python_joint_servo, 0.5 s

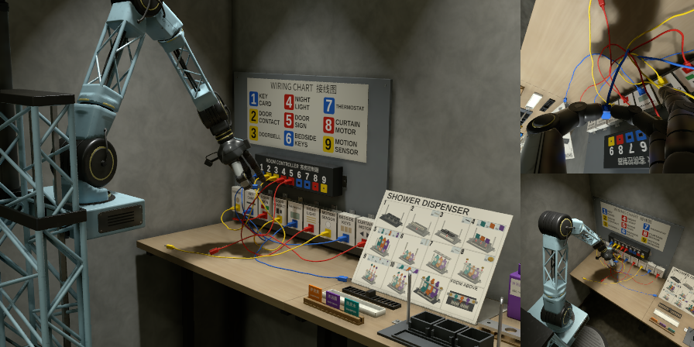R joints -14 23 -8 123 -47 27 10, 666 -28 234, 30 -35 -89, 78 63 2, 10, tips 0 -19 157, 30 95 176, 0 15 159, -30 94 177. Torso joints 511. Base. Camera -885 -1632 700, 69 70 -18, 71 -70 0
arm.servo_j([-0.246, 0.395, -0.137, 2.147, -0.827, 0.469, 0.178])
arm.gripper.move(0.010)
arm.move_thumb(0.000, -0.019, 0.157)
arm.move_index(0.030, 0.095, 0.176)
arm.move_middle(0.000, 0.015, 0.159)
arm.move_ring(-0.030, 0.094, 0.177)
torso.move(0.511)
base.move(0.000, 0.000, 0.000)

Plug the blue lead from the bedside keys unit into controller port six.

arm.servo_j([0.000, 0.402, -0.008, 2.141, -0.854, 0.233, -0.322])
arm.gripper.move(0.000)
arm.move_thumb(0.000, -0.003, 0.147)
arm.move_index(0.030, 0.094, 0.176)
arm.move_middle(0.000, -0.011, 0.144)
arm.move_ring(-0.030, 0.095, 0.176)
